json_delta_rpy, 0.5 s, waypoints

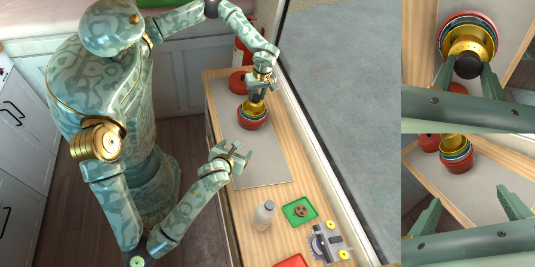R 492 -117 186, 36 77 -53, 90 -43 0, 86. L 581 154 161, 0 0 -100, -97 -22 0, 39. Base. Camera 419 -558 901, -6 57 -82, 100 7 -3

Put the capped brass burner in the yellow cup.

{"right": {"position": {"x": 0.2, "y": 0.0, "z": 0.1}}, "left": {"position": {"x": -0.8, "y": 0.1, "z": -60.4}, "grip": 0.27}, "base": {"forward": -0.1, "left": 0.1, "turn_left": 0.0}}
